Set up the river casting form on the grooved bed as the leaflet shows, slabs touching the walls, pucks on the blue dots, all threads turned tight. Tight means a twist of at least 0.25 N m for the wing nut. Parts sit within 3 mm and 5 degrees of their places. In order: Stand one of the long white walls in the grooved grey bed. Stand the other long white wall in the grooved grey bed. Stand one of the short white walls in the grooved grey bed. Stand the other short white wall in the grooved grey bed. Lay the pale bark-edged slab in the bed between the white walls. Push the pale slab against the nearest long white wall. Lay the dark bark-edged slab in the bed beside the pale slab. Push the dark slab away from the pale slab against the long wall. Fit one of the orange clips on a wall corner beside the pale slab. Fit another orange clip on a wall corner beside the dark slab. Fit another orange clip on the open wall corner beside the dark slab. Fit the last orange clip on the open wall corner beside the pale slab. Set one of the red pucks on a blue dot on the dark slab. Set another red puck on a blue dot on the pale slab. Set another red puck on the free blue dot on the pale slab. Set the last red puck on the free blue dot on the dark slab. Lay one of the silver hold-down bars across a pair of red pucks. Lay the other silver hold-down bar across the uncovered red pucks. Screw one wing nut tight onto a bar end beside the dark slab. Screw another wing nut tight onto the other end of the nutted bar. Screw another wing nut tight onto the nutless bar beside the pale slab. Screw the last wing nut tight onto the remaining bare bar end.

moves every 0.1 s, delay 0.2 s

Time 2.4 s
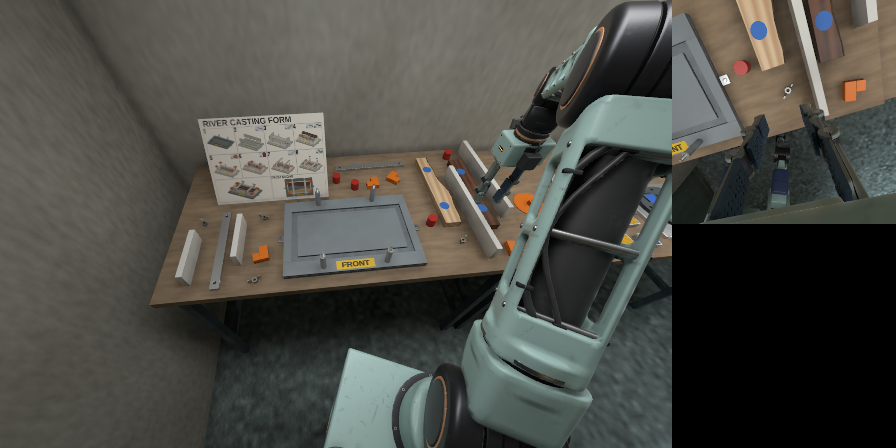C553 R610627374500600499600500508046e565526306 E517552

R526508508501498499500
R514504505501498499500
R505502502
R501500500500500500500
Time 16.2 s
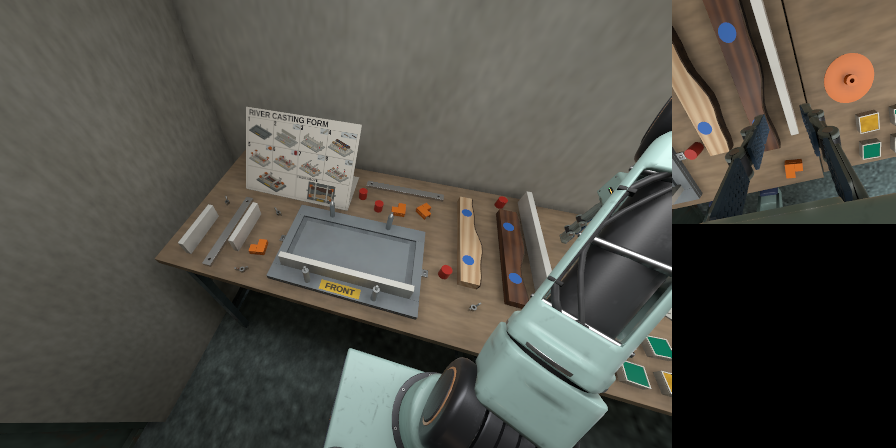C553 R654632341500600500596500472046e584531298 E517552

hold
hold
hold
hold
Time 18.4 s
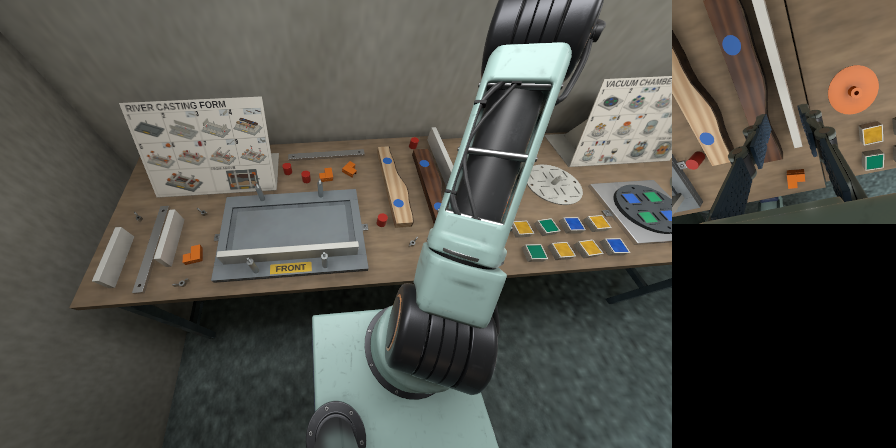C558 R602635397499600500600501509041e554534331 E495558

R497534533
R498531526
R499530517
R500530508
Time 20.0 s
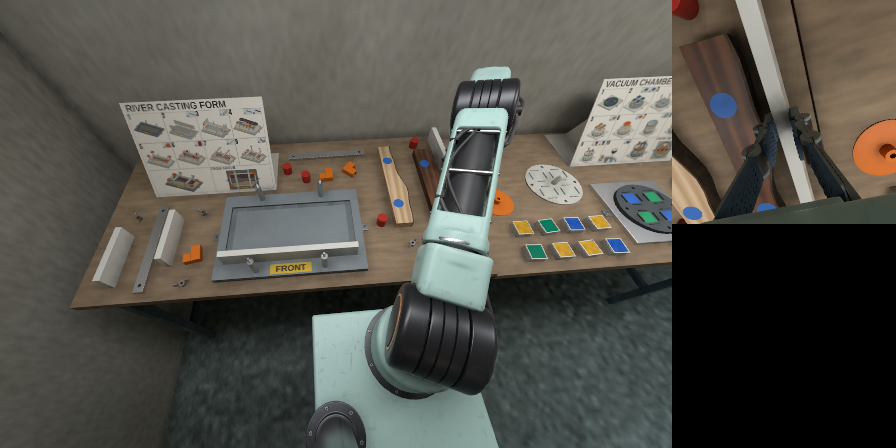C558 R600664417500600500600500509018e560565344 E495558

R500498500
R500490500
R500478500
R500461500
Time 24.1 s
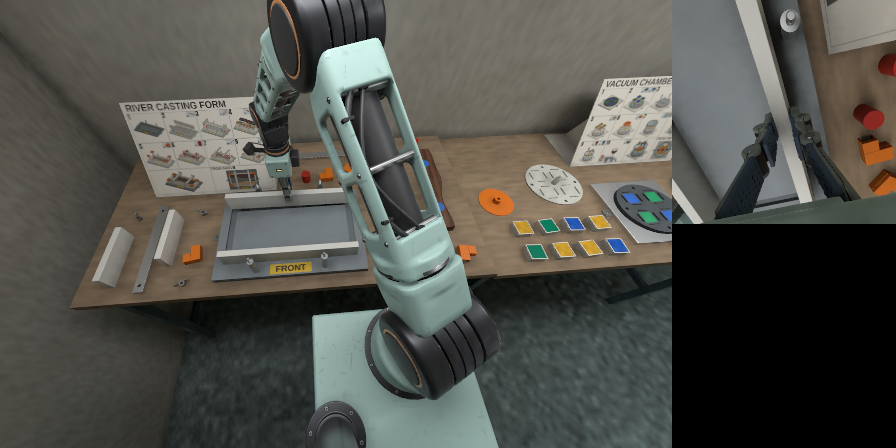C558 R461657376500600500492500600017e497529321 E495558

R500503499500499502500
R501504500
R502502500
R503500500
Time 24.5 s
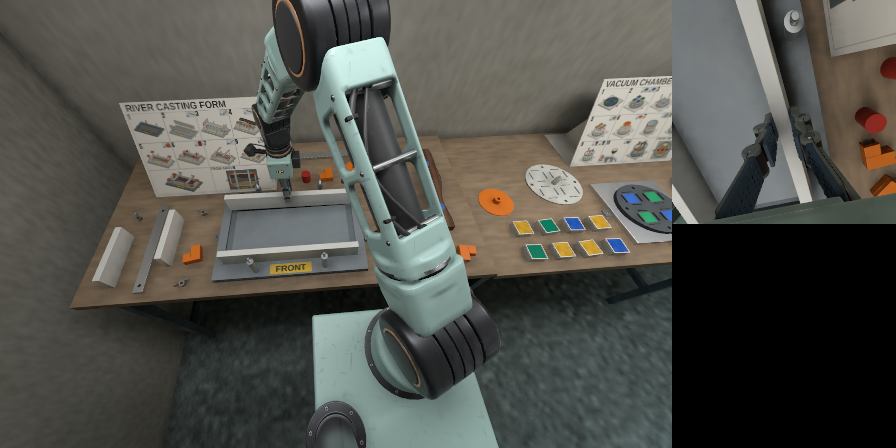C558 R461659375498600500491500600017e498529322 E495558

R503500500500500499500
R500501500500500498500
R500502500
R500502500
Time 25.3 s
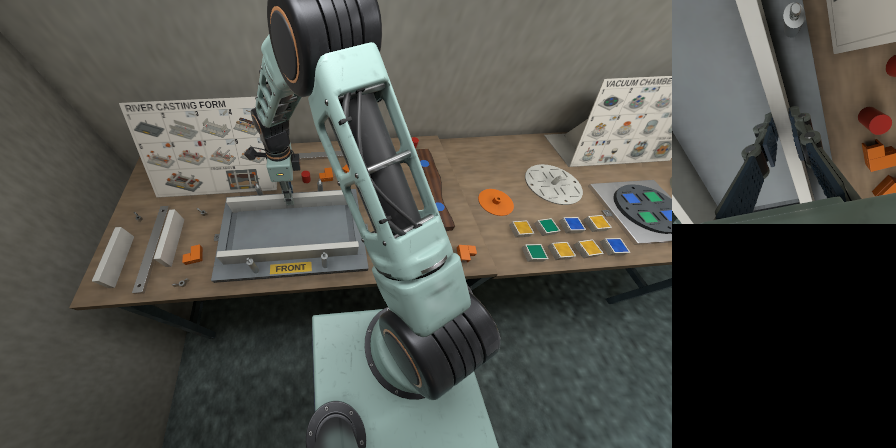C558 R461661375500600500491500600017e496531323 E495558

hold
R500501500500500500528
hold
hold
hold
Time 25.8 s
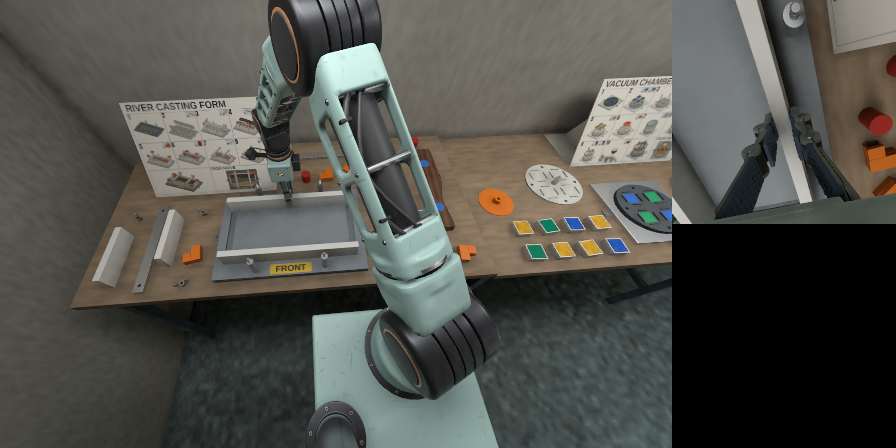C558 R461661376500600500491500600018e496531323 E495558

hold
hold
R500495500
R499486499
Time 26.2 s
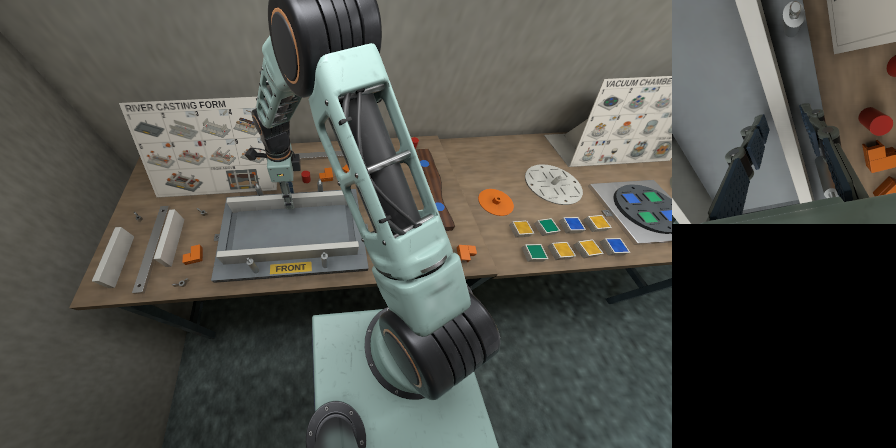C558 R461661376500600500491500600046e496531323 E495558

R493476496500504500500
R482470491500509499500
R468474484500516499500
R456486477500522500500
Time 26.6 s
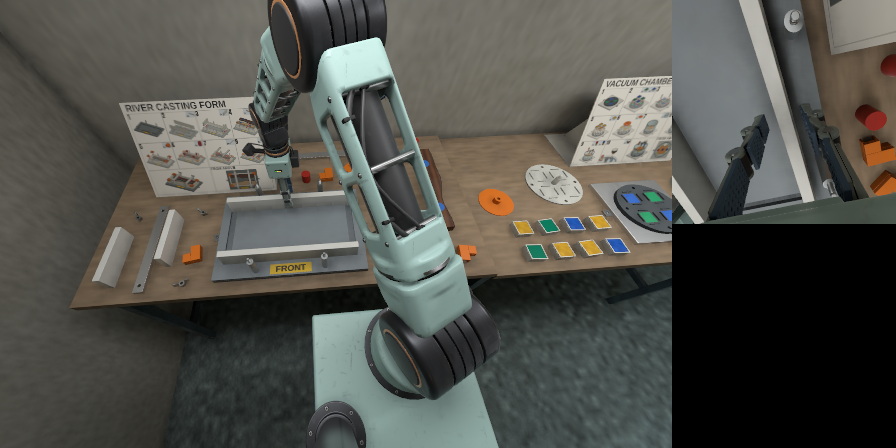C558 R459654374500600500495500600046e496526318 E495558

R451497474500525500500
R449501473500527500500
R448501473500527500500
R449500473500527500500
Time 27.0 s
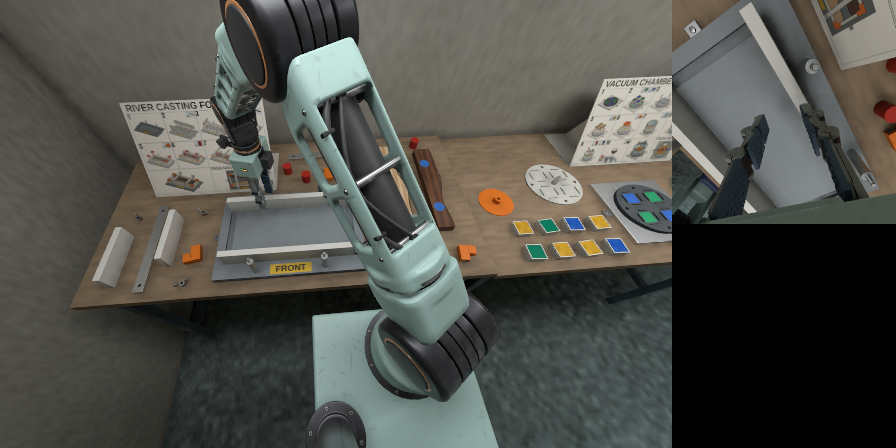C558 R440649364500600500528500596046e484527310 E495558

R450500474500527500500
R448501473500527500500
R449501474501526500500
R450500474501526500500
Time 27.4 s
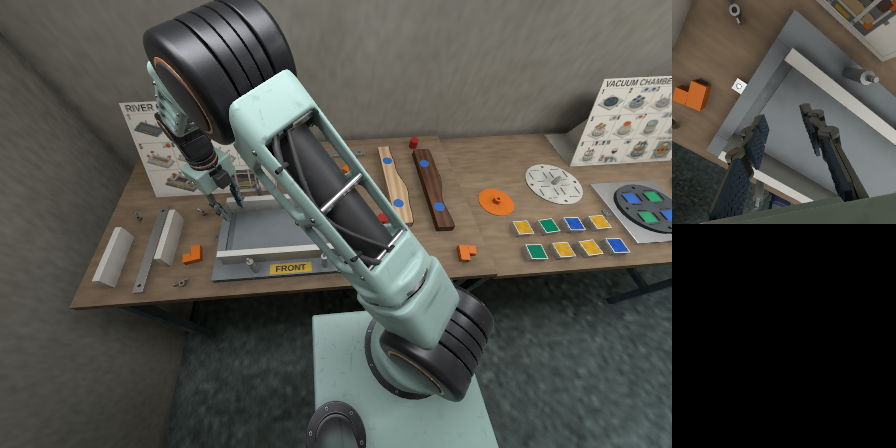C558 R420649354500600500560500580046e474531304 E495558

R448500473500527501500
R449501474500527501500
R451501475500526501500
R454500476501524500500
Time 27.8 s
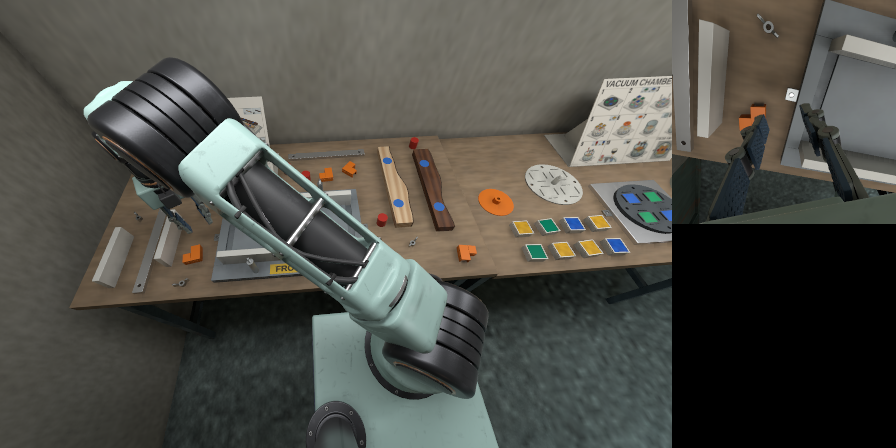C558 R398649342500600500586500551046e462540296 E495558

R463500481501519500500
R473501486500514501500
R485500493500508501500
R494500497500503501500
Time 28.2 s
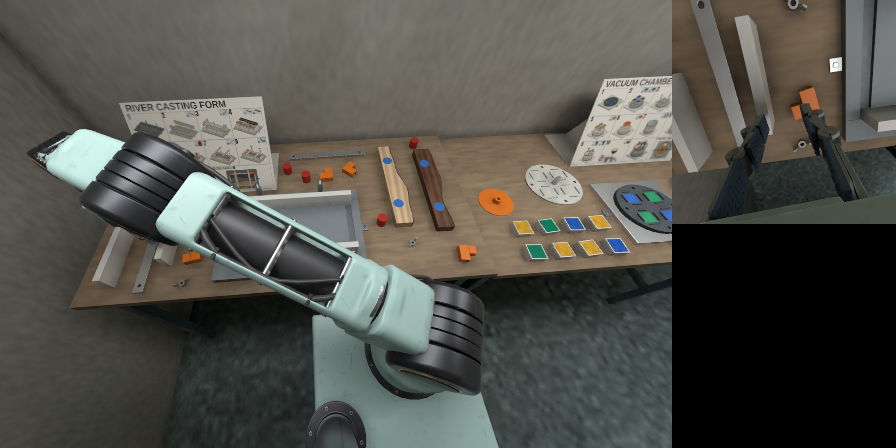C558 R378649330501600500599499515046e451556290 E495558

hold
hold
hold
B500502500
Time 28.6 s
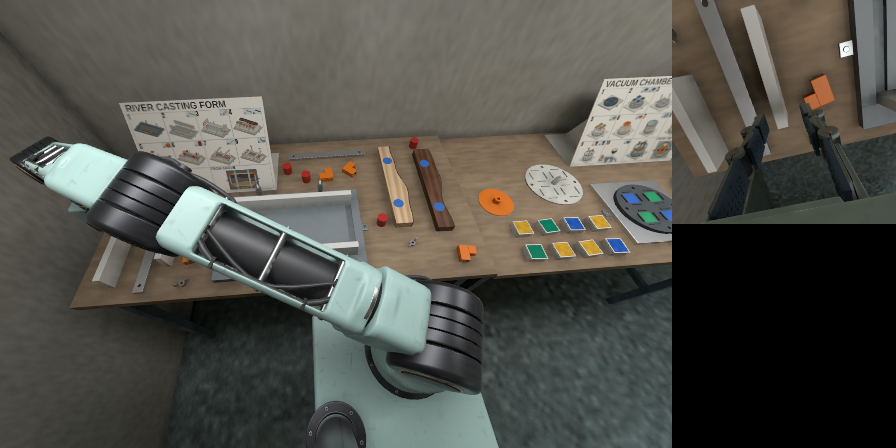C558 R375649329500600500599500510046e450557289 E495558

B500506500
B499513500
B499519500
B500524500
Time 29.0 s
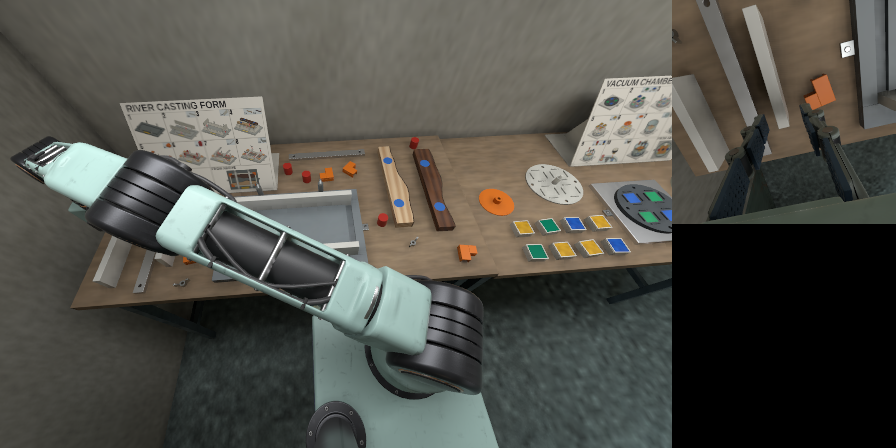C558 R375649329500600500599500510046e449557289 E495558

B500528500
B499532500
B499534500
B499534500
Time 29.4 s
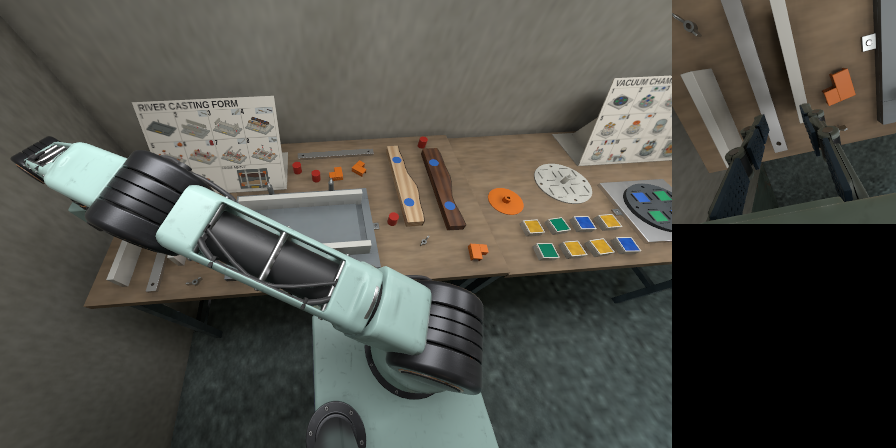C558 R375649329500600500599500510046e448557289 E495558

B500534500
B500533500
B499529500
B499524500
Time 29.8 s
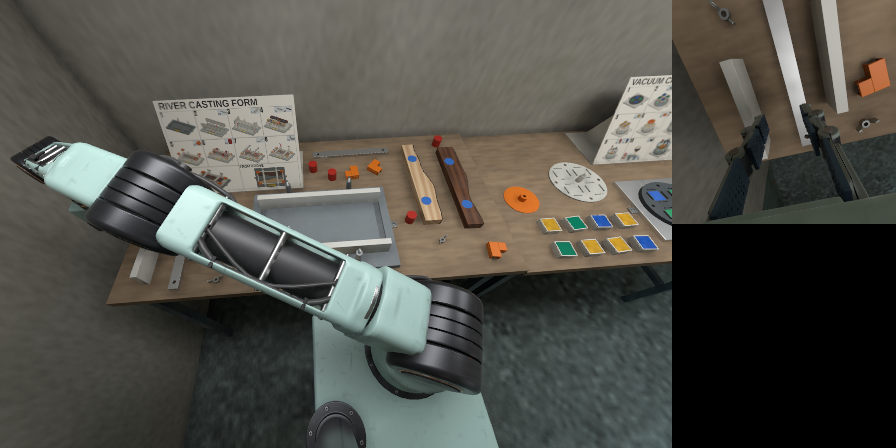C558 R375649329500600500599500510046e449557289 E495558

B500519500
B500513500
B500506500
hold
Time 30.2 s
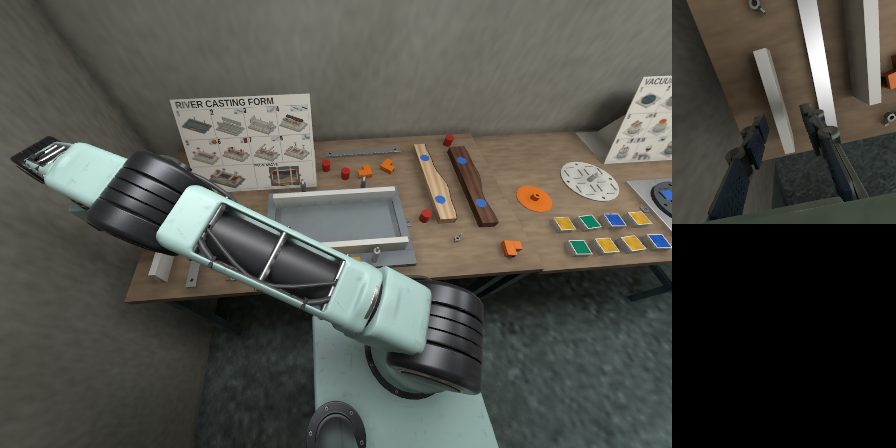C558 R375649329500600500599500510046e450557289 E495558

hold
hold
hold
R499509502500500500495
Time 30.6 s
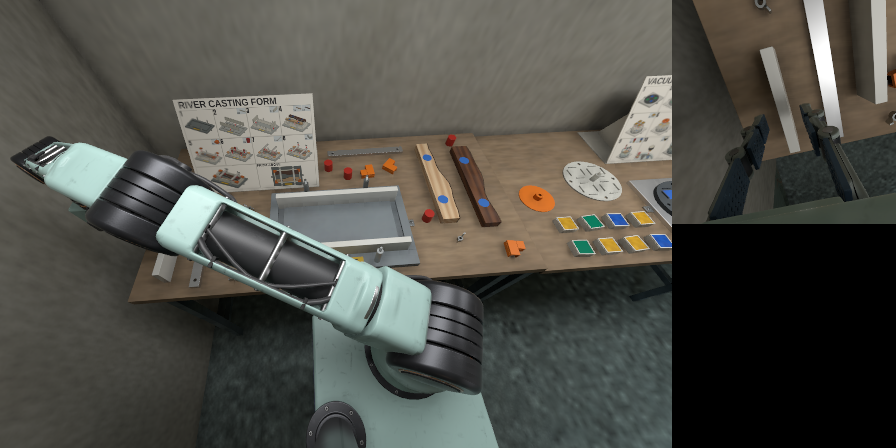C558 R375649329500600500599500510046e450557289 E495558

R499518504500501500500
R499526503
R499528501
R500524500
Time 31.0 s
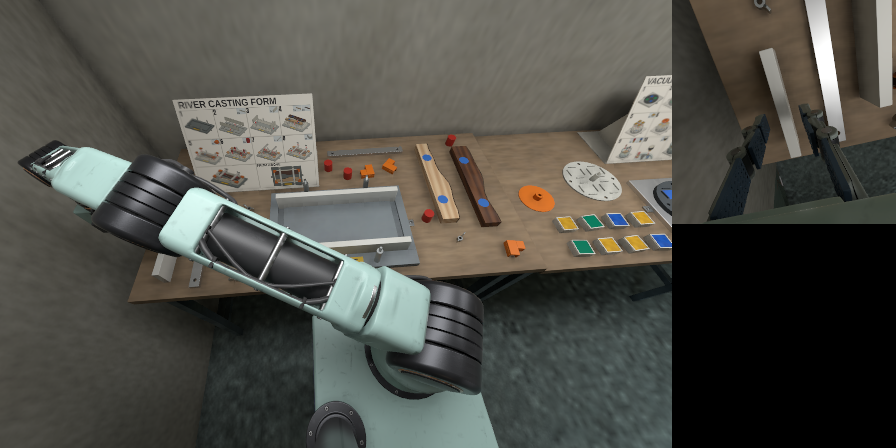C558 R375654330500600500600500509041e449562291 E495558

R500517500
R500508500
hold
hold
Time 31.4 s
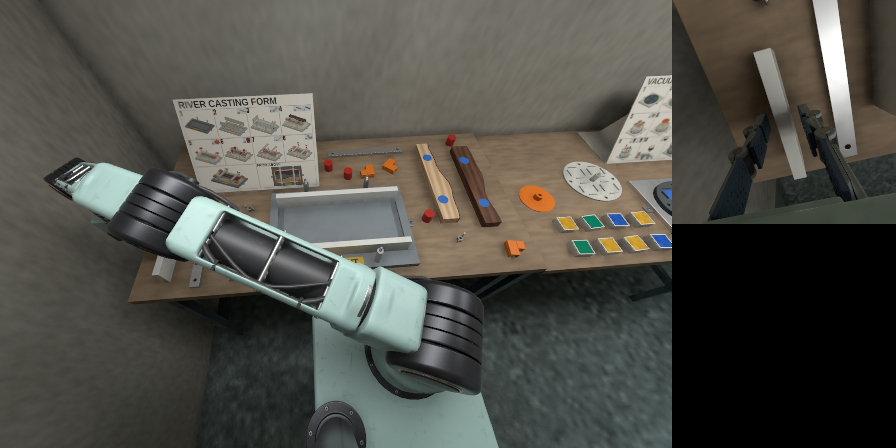C558 R375663330500600500600500509041e448566291 E495558

hold
R500500500500500500460
hold
hold
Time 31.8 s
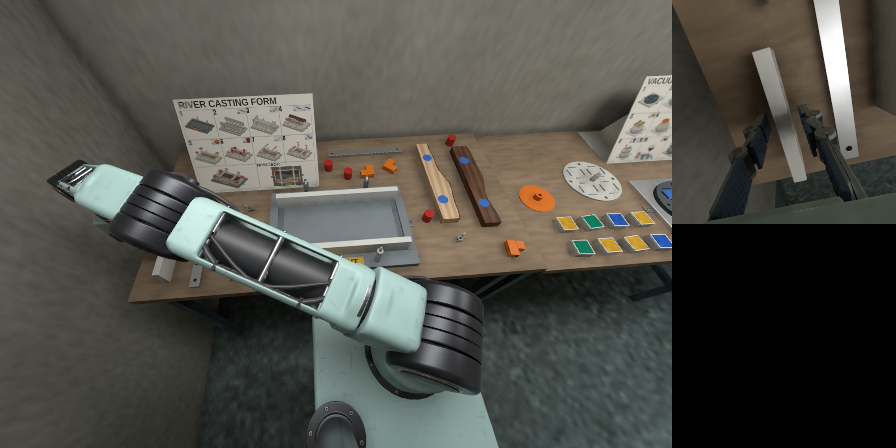C558 R375664330500600500600500509039e448566291 E495558

hold
hold
hold
hold
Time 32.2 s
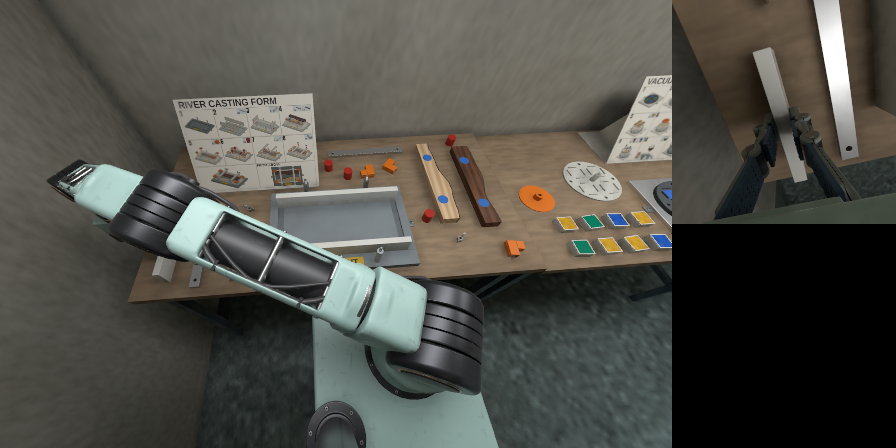C558 R375664330500600500600500509018e448566291 E495558

hold
R500496500
R500487500
R504474501
R512464503
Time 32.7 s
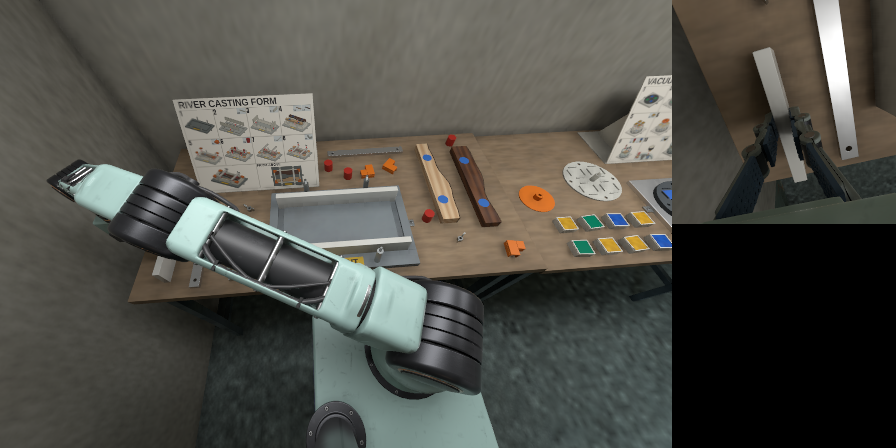C558 R375663330500600500600500509017e449564291 E495558

R526465506
R542474511
R552483514
R554487514
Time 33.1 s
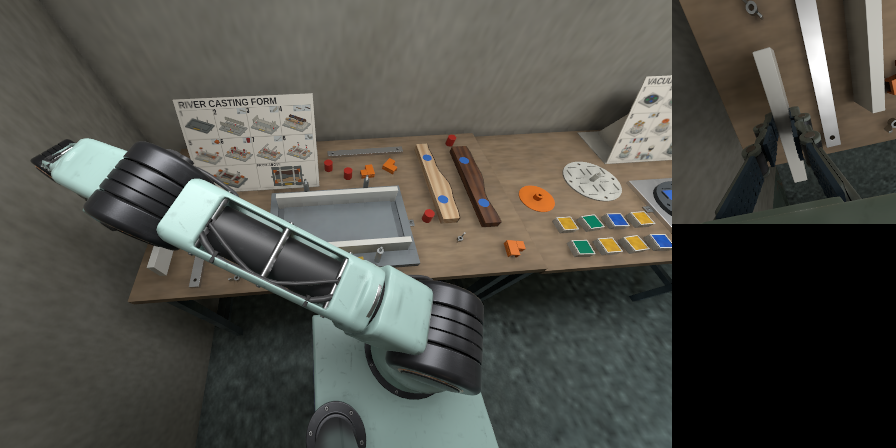C558 R383649332499600500600501510017e456546290 E495558

R555488514
R554488514
R553488514
R553489514
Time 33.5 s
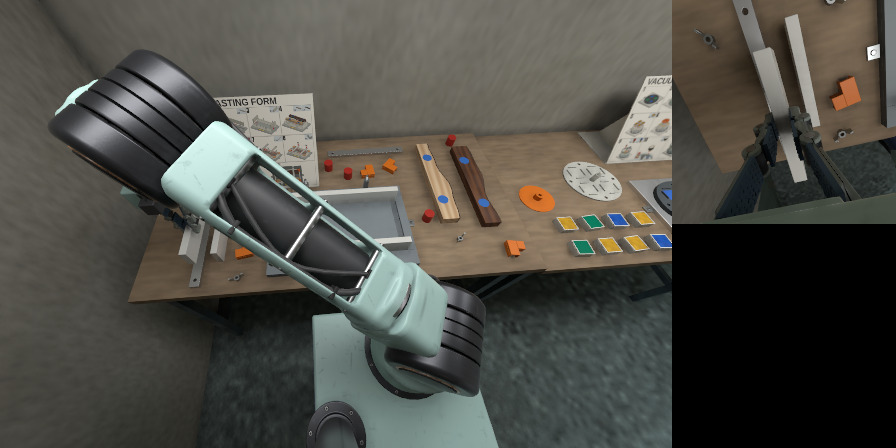C558 R406644339499600501600501510017e468529291 E495558

R554489514e526477500
R554488514
R553488514
R553489514500501500500
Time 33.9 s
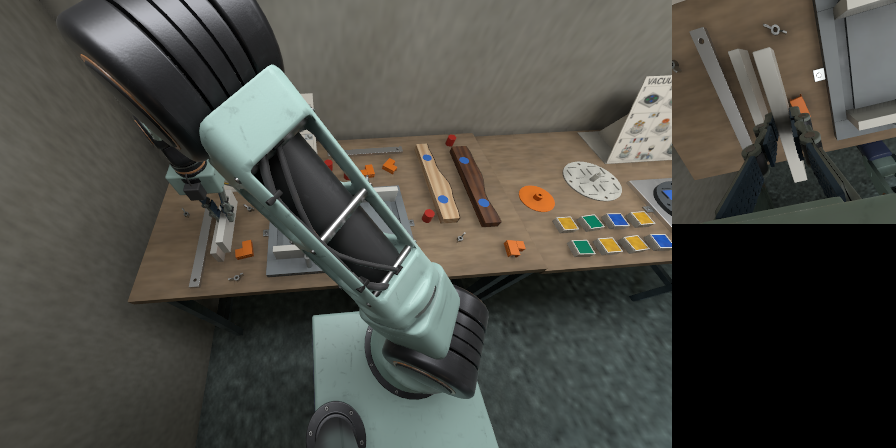C558 R426640344499600501600501510017e477521291 E495558

R546497512
R533509509
R520518505
R508520502
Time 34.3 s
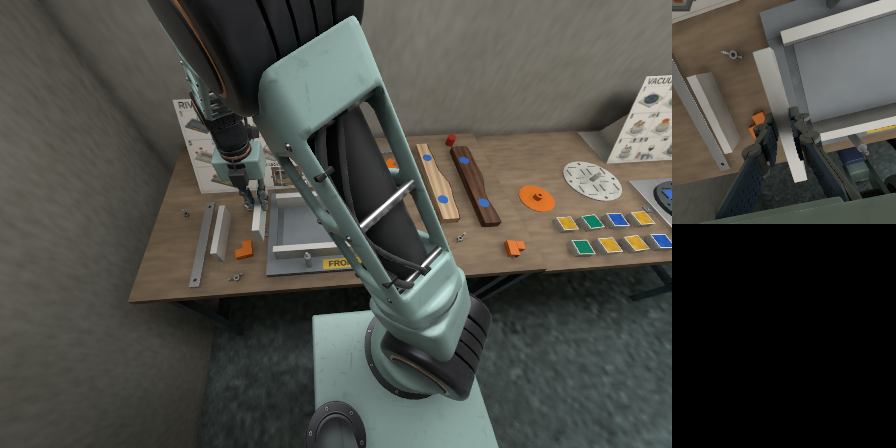C558 R448636350498600501600502509017e489513292 E495558

R502515500
R500506500
hold
hold
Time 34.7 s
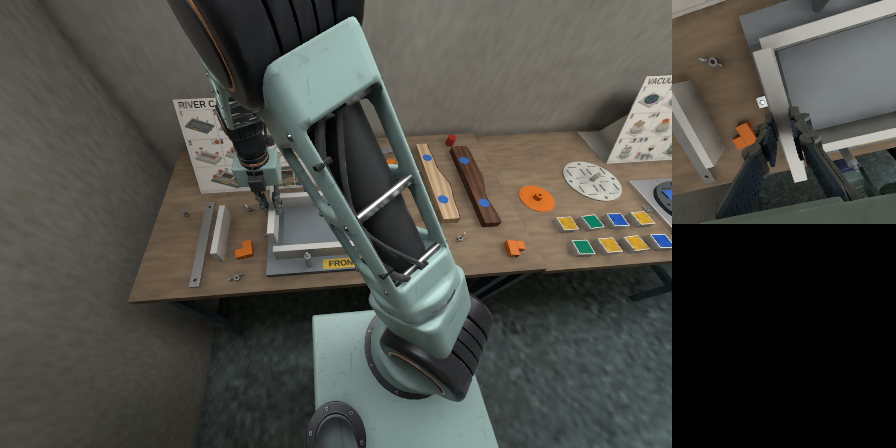C558 R454644352499600500600501509017e488515296 E495558

hold
R500501501498500499500
R500502501496500498500
R500503501496500499500
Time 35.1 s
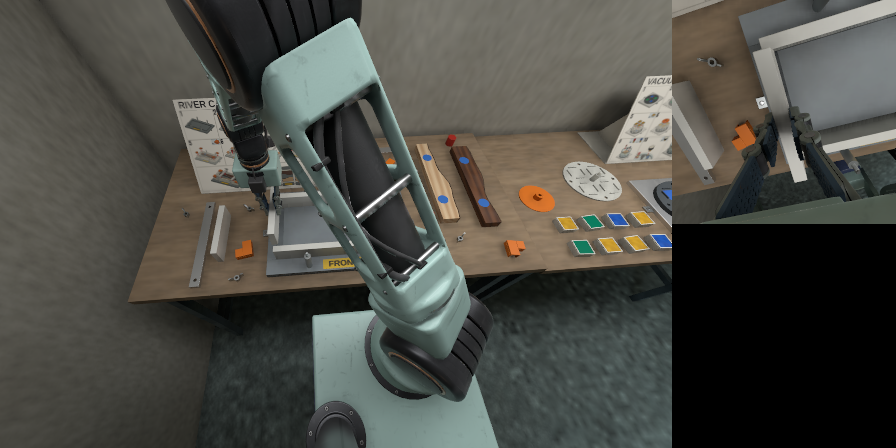C558 R454644352500600500600500509017e488515296 E495558

R500503501
R500502501500500500500
R500501502
R500501501502500500500
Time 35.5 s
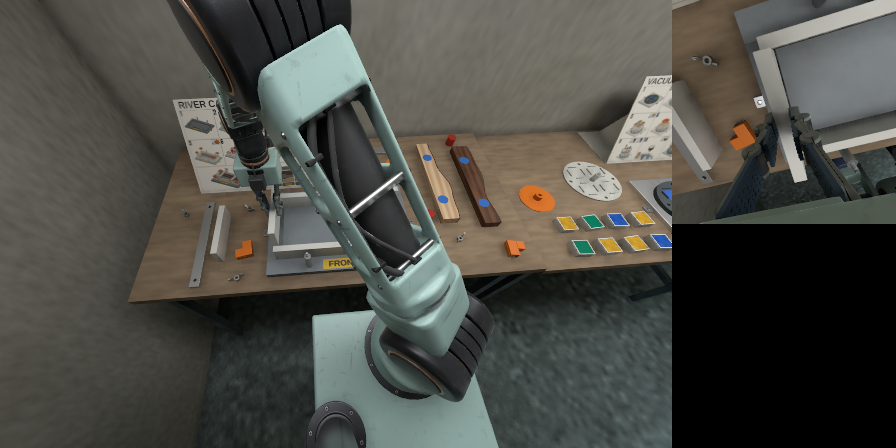C558 R454646352501600496600499509017e487518299 E495558

R500501499504500500500
R500502498504500500500
R500503499
R501509499
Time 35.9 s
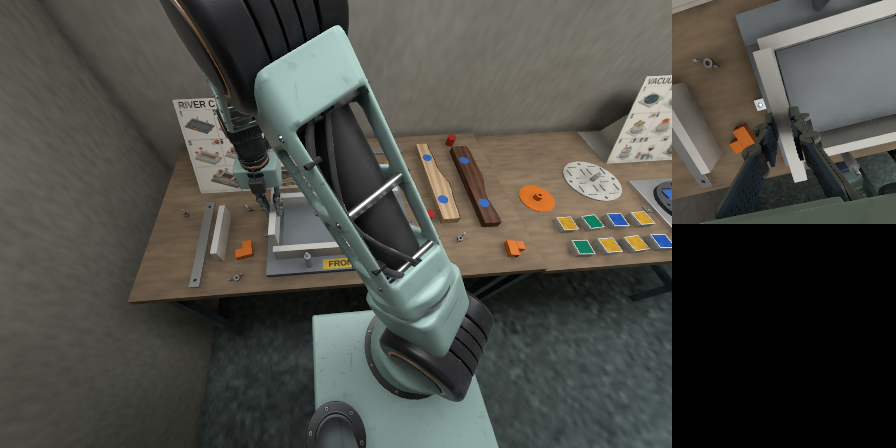C558 R454646352501600500600499509017e487517298 E495558

R500514500
R500520500
R500522500
R500519499
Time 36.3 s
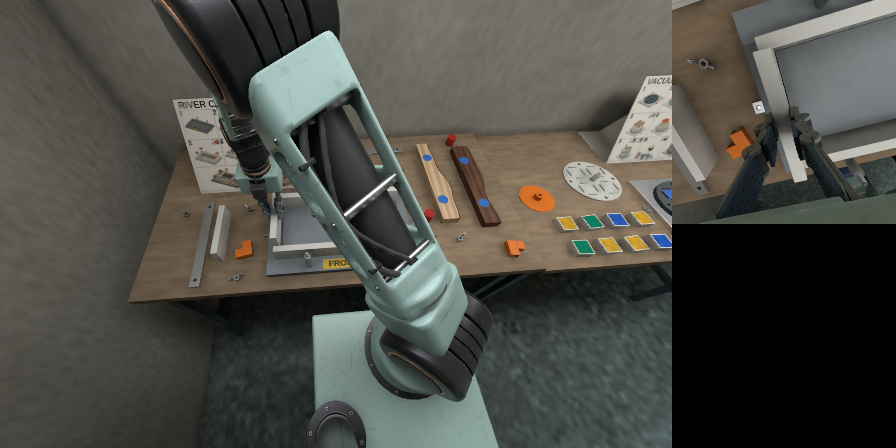C558 R454653352501600500600499509017e484520299 E495558

R500514499
R500511500
R501509500
R500505500
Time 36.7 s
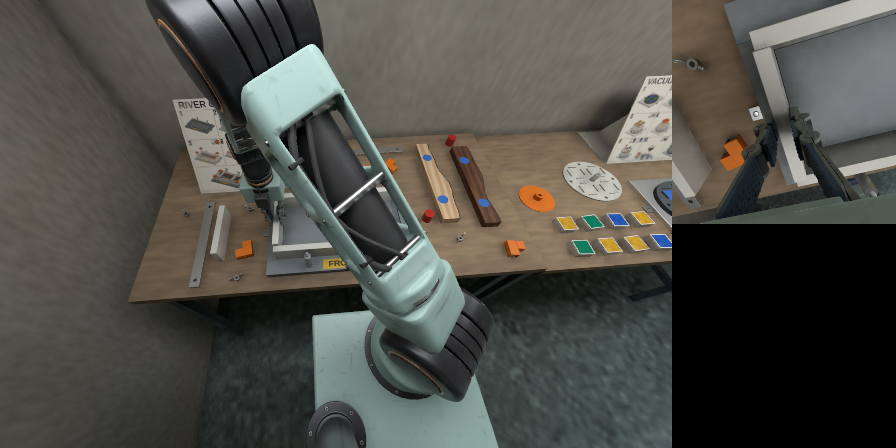C558 R454660352501600500600499509017e482523302 E495558

R500501500
hold
hold
R500501500500500500529
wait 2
